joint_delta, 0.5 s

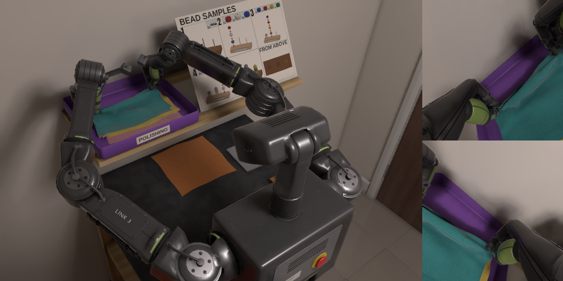R joints 111 1 -82 37 77 -76 32, 677 -18 389, 5 3 -100, 99 11 5, 0, tips 12 52 118, 21 45 124, 3 58 125, -13 50 122, -29 52 110. L joints 109 27 -79 59 -104 79 -152, 660 186 390, 6 -2 -100, -99 9 -6, 0, tips 15 -39 125, 22 -51 126, 4 -52 125, -13 -50 122, -28 -51 110. Torso joints 399. Base. Camera -353 470 1119, 62 -44 -65, -56 -82 2

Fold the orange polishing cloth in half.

R500499500497500500498531t503471506i500523502m501511501r500520499l501520499 L500500500500500500500530t501514500i498481500m500482499r500480499l500480500 B500500500
